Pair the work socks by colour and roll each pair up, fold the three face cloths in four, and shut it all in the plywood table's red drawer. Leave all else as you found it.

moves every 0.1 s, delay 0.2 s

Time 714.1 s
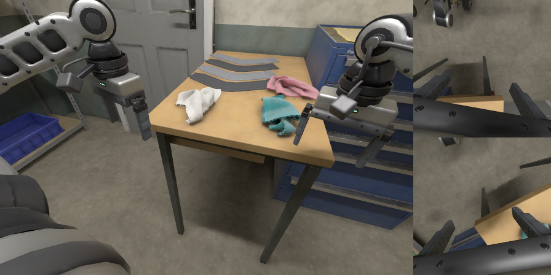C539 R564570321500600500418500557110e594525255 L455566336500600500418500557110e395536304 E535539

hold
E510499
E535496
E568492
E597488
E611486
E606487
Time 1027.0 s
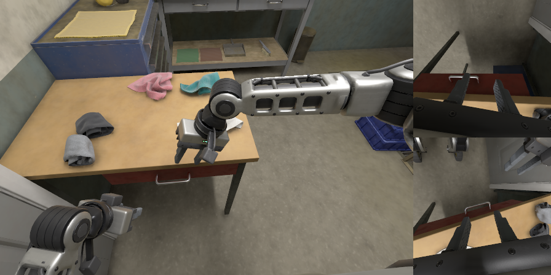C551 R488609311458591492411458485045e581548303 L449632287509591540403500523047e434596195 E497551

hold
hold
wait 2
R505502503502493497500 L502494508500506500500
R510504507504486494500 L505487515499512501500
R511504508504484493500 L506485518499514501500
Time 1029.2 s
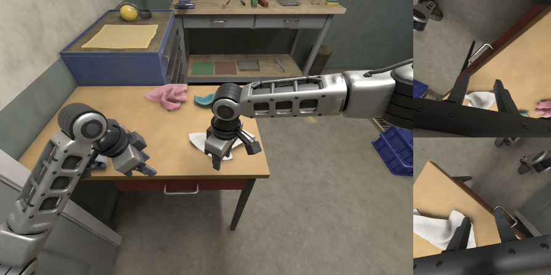C549 R511616325500600501446500416045e577540303 L461611318529594518451498587047e414595253 E500549

R503502506503493499500 L509503515506515504500
R504501506503493500500 L509503516506516504500
R504501505503493500500 L508503516506516505500
R503502506504493499500 L509503516506515505500
R503502506504493499500 L509503515506515504500
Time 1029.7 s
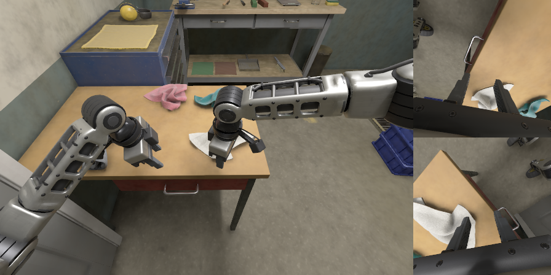C549 R513617328501600507458507409045e578540302 L466612326526594520479485597047e413590262 E500549

R503501505503493499500 L508503515506515504500
R504501505503494499500 L508503515506516505500
R503502506503493500500 L508503516506516505500
R503502506503493500500 L509503516506515505500
R503502505504493499500 L509503516506515504500
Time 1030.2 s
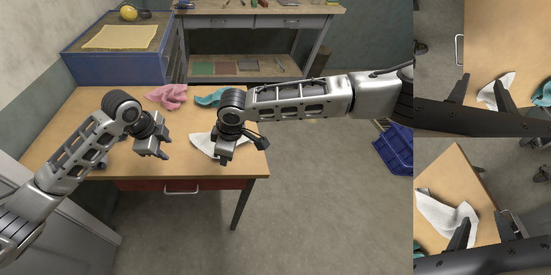C549 R514618330501599513469512406045e579539302 L470614334524594523506475597047e415587269 E500549

R503501505504493499500 L509503515505515504500
R503501505503493499500 L508503515505515505500
R504502506503493499500 L508503516506515505500
R503502506503493499500 L509503516506516504500
R503502505503493500500 L509503515506516504500
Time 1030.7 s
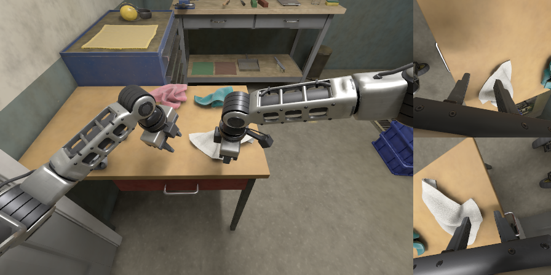C549 R516618334500598520483519403045e580539302 L475616343522594526539467586047e418583276 E500549

R503501505504493500500 L508502515506515505500
R503502505504493499500 L508503516506515505500
R503502506503493499500 L509503516506515504500
R503502506503494499500 L509503516506515504500
R503501505503494499500 L509503515506516505500
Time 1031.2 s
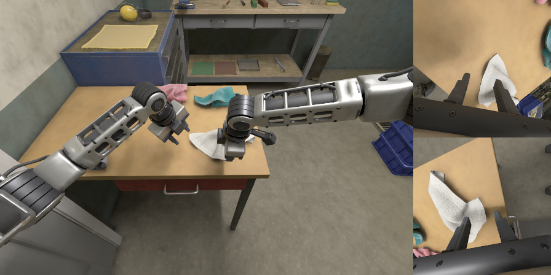C549 R518619337498597526497526403045e582539301 L479618352522593530565463567047e421580282 E500549

R503501505503493500500e504495499 L509502515506516505500
R503501506504493500500 L509503515506515505500
R503501505504493499500 L509503515506515504500
R502501505503493499500 L508502515505514504500
R502501503 L505501509503509503500
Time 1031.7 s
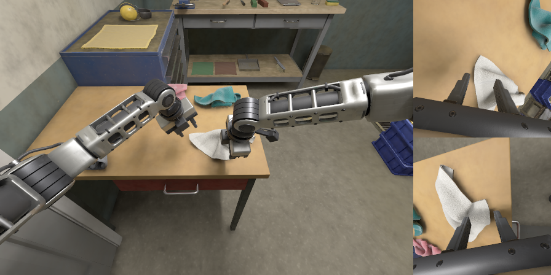C549 R520620340496595531509532406045e584538300 L484619360523592533584464541047e426576287 E500549

L502500503
hold
L499500500
hold
hold
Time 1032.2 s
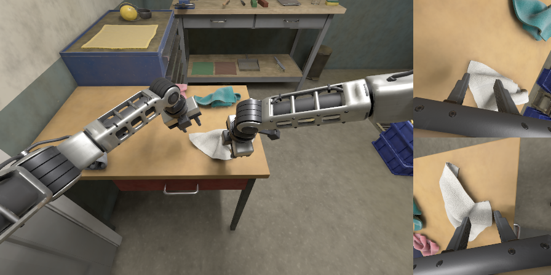C549 R520621341494594534515534407045e585538300 L487620364524591534590466527047e429574289 E500549

R499506502496496498496 L501506503501500505496
R497511504491491497493 L501512507501501510493
R497514505489490497500 L502513509501501512500
R497513505489490497496 L502513508501501512500
R497513504489490496500 L502513507501501512500
R497513504489490496496 L501513508501501512495
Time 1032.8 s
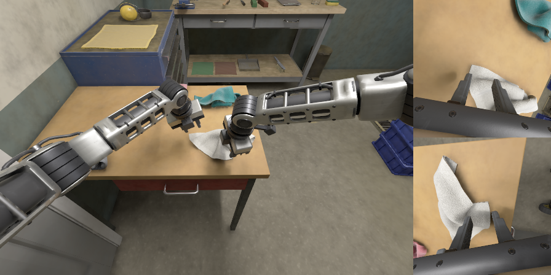C549 R519624342495597523525524406038e581539301 L487624367514593535594477526040e434572291 E500549

R497513504489490496500 L502513509501501512500
R498512504490491497500 L502512508501501512500
R499513502494494498500 L501512504
R500513501 L500512501
R500513500 L499514499500500500500
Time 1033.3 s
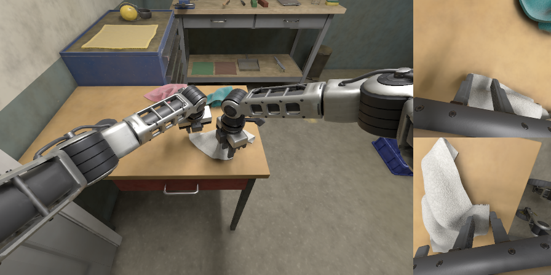C549 R518631345499600502543502410030e570545303 L488631371493593536597498524035e448569295 E500549

R500512500500500500500 L500512500
R500508500 L501507500
hold
L500502500
hold
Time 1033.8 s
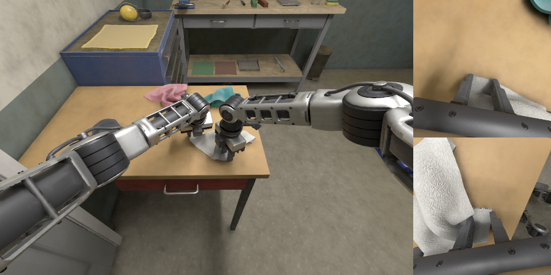C549 R518637345500600500545500411030e567550303 L488637372491593536597500523035e452569294 E500549

hold
R500502500
R500503500 L500502500
L500503500
R500504500
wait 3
R500503500500500500490 L500503500500500500490
R500504500500500500490
hold
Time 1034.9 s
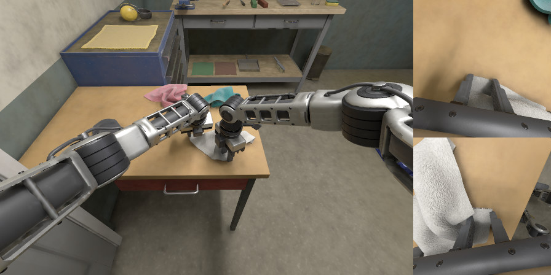C549 R518638345500600500545500411027e566550303 L488637372492593537597500523032e452569295 E500549

L499504500
R500504499499500500492 L499504500499500500490
L499503500499500500490
R501504499
hold
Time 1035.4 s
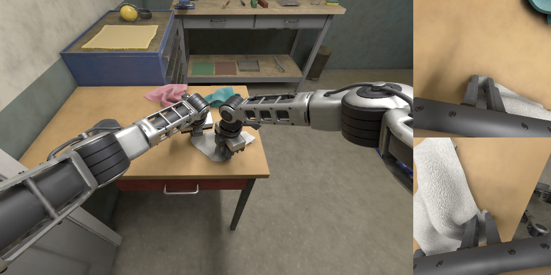C549 R518638345500600500545500411013e566550303 L488637372492593537597500523016e452569294 E500549

R501505499500500500494 L499504500500499500492
L499504500500499500492
R501504499499500500503
L498504500499500500503
R501505499499500500495 L498504500499500500495
hold
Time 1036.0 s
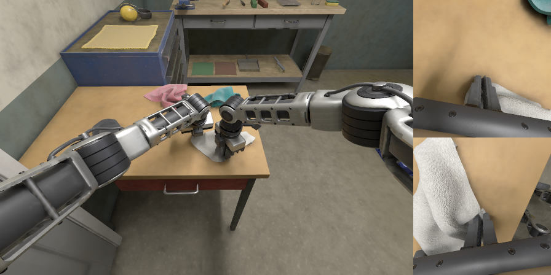C549 R518637345500600501545501411007e567550303 L488637372492592537597499524006e452569294 E500549

hold
R501505499500501499500
hold
hold
R501504499499500500500
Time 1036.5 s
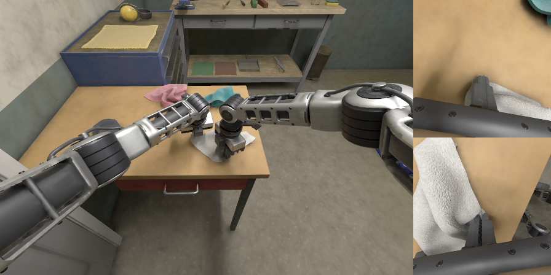C549 R518638345500600501545501411003e566550303 L488637372492593537597499523000e452569295 E500549

hold
R501505499
L498503499
hold
L498504500
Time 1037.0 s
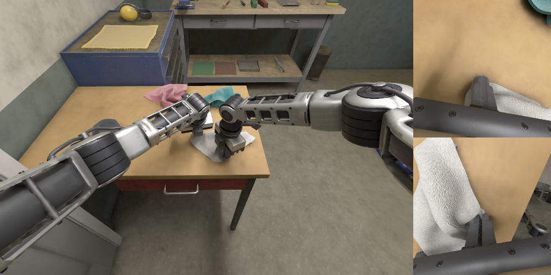C549 R518638345500600501545501411003e566550303 L488637372492593537597499523000e452569295 E500549

hold
R501504499
hold
R501505499
hold
hold
hold
hold
hold
hold
hold
R501504499
hold
R501505499
L498504500
hold
hold
hold
hold
hold
hold
hold
hold
hold
hold
R501504499
hold
R501505499
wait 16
R502495499 L498495499499500501500
R502487498 L497487499
R501488499 L498488500
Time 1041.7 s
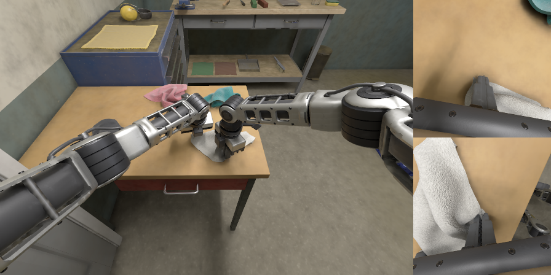C549 R518637345500600500545501411003e566550303 L488636372492593537597499523000e452569294 E500549

hold
R500500500499501499500
hold
hold
hold
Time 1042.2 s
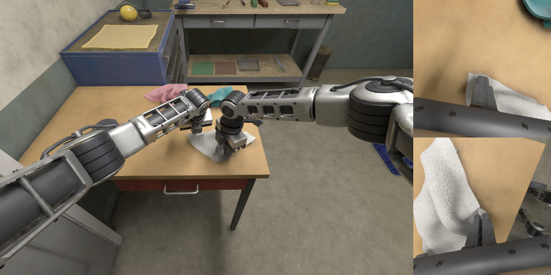C549 R518634345501600499544499410003e568548303 L487633371491593536597500523000e450569295 E500549

hold
R500500500 L500500500
Re502500500 L500499500e500502502
Re503502501 Le499505501
Re504504501 Le497508502
Re505505501 L500500500e496510503
R500499500e506506501 Le495512504
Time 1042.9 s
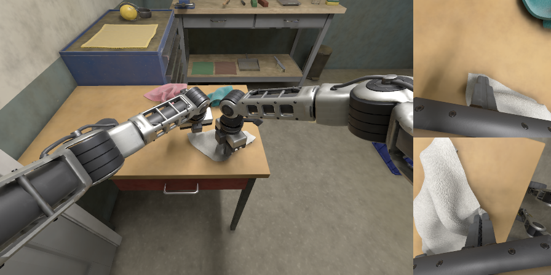C549 R518633344501600499544499410003e568547303 L487631371491593536597500523000e449568295 E500549

R500499500e506507501 Le495513504
Re505507501 Le495513504
Re505507501 Le496512504
Re505508500 Le497513503
Re504508500 Le498512503
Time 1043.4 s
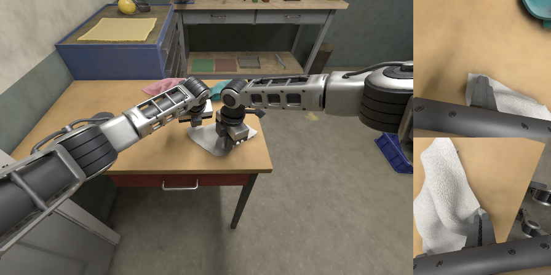C549 R518624345501600500544499410003e571542304 L487623371491593536597500523000e446566296 E500549

Re504507500 Le497511504
Re504508500 Le497512504
R500501500e504509500 L500501500e498513504
Re503507500 Le499510503
Re502505500 L500500500e500507502
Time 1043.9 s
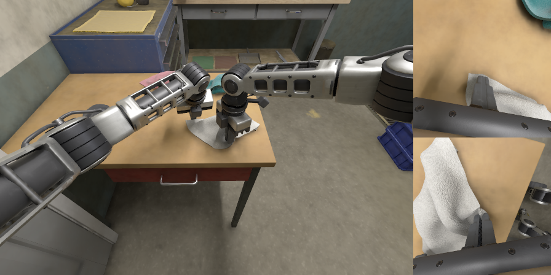C549 R518614345501600500544499410003e573537304 L487613371491593536597500523000e444563298 E500549

Re501503500 L500501500e500503501
Le500502501
R500501500 L500501500
hold
hold
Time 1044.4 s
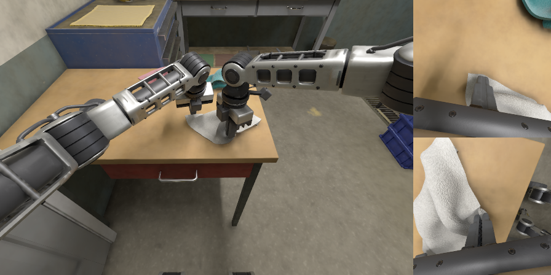C549 R518609345501600499544499410003e574534304 L487608372491593536597500523000e444561299 E500549

hold
L499501499493499498521
L499501498486498496540
L500500498483497495539
L500501497484498495500
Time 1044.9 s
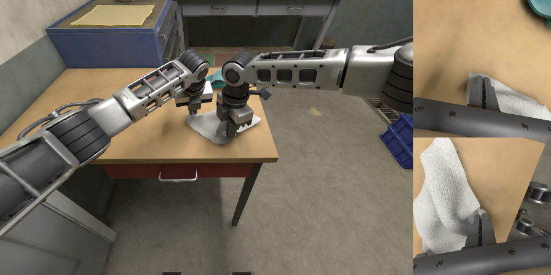C549 R518609345501600499544499410003e574534304 L487608371493595530597500524019e444561299 E500549

L500504498491499497500
L500508499497500499500
L500510500
L500510500
L500507500
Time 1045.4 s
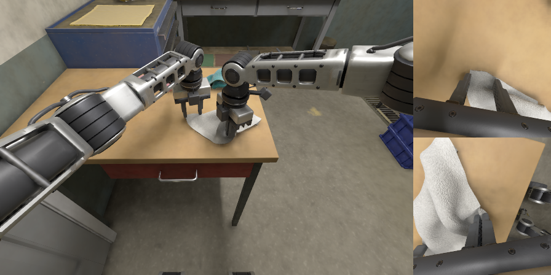C549 R518609345501600499544499410003e574534304 L487610370498599511596499527042e453554301 E500549

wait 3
L499502500
L500503500
hold
hold
L500503500
hold
hold
L499503500500499500490
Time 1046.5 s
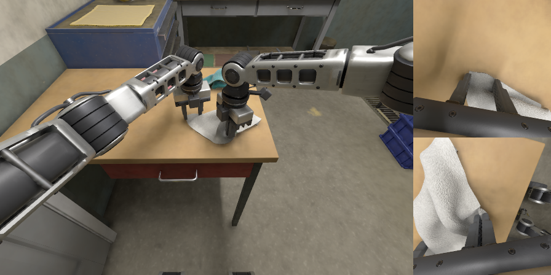C549 R518609345501600499544499410003e574534304 L487612371498599512596499527042e454555301 E500549

hold
L500504500500500500496
hold
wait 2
L499503500500500500490
hold
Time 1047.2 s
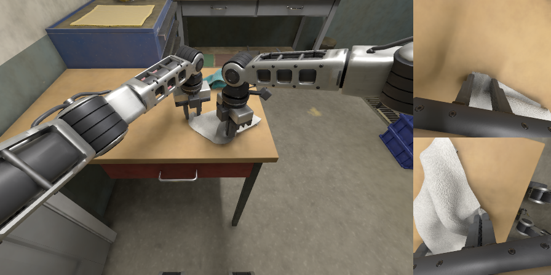C549 R518609345501600499544499410003e574534304 L487612371498599512596499527031e454555301 E500549

L499504500
hold
L499504500499500500490
hold
L499504500500500500497
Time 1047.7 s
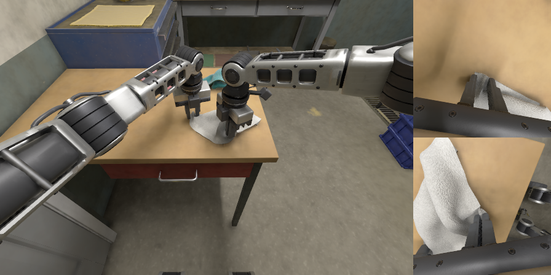C549 R518609345501600499544499410003e574534304 L487612371498599512596498527012e453555301 E500549

hold
L498504500500499501495
L498504500500499501495
hold
L498505500
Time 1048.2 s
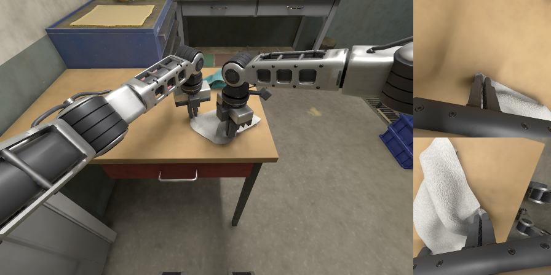C549 R518609345501600499544499410003e574534304 L487612371498599512596498527005e454555301 E500549

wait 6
R500499500 L498503500
R500493501e500491500 L498498500e501494499
R500485501e500482500 L498489500e501485499
R500477500e500476500 L500479500e500478500
R500473499e501476500 L500473500e498477501
R500475500e501477500 L500474500e498477501
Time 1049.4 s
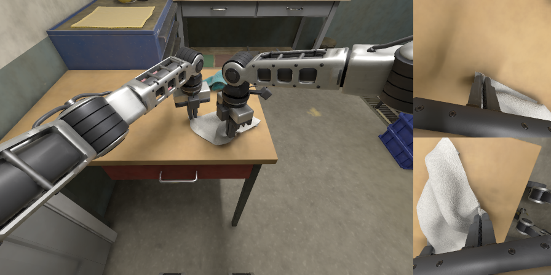C549 R518609345501600499544499410003e574534304 L487614370498599512596499528005e454555300 E500549

R500478500e501478500 L500477500e500478500
R500478500e501477500 L500478500e500477500
R500478500e501477500 L500478500e500477500
R500478500e500478500 L500478500e500478500
R500481500e500480500 L500481500e501479500
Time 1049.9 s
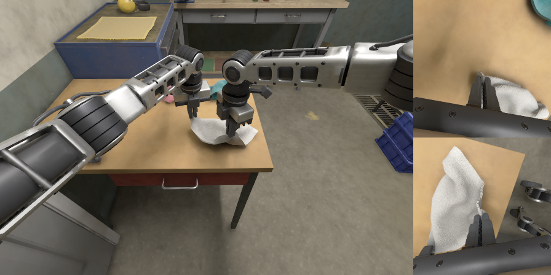C549 R518608345501600499544499410003e574533304 L487612370498599512596499527005e453555301 E500549

R500488500e499484500 L500488500e502483499
R500496500 L500496500
hold
L500500500
hold
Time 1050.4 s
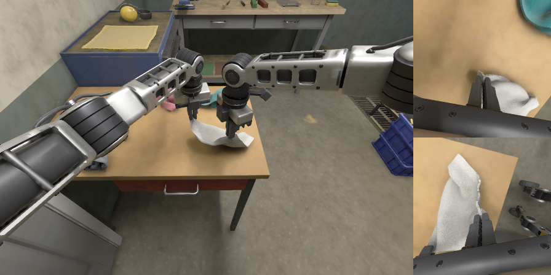C549 R518609345501600499544499410003e574534304 L487614370498599512596499527005e454556301 E500549

hold
hold
R503493500504502502500 L500491494502494496500
R507486499509504503500 L501483488504488492500
R509483498511505504500 L500480484505485490500
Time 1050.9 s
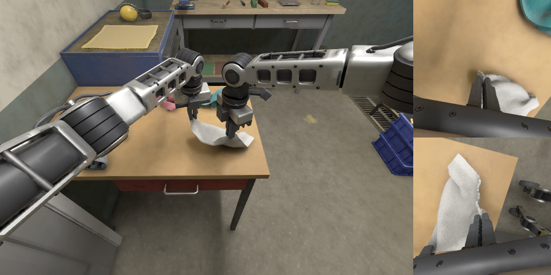C549 R518609345501600499544499410003e574534304 L487614370498599512596499527005e454556300 E500549

R508484497510505504500 L500480484504485490500
R508483498510505504500 L500480485504485490500
R508483498510505504500 L500479486505485490500
R508483498510505504500 L500479485505485490500
R508484498510505504500 L500479485504485490500
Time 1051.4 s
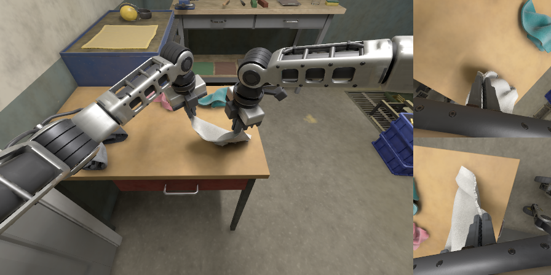C549 R522601344494598518536518409003e586528300 L487604363510597522584480550005e437565296 E500549

R509483499510505504500 L499480486504485490500
R509483499510505504500e516492489 L499480486505485490500
R508483498511505504500e516490488 L500479485505485491500
R508483498511505503500e514493489 L500479486505485491500
R507483498510505502500 L500481488507486492500
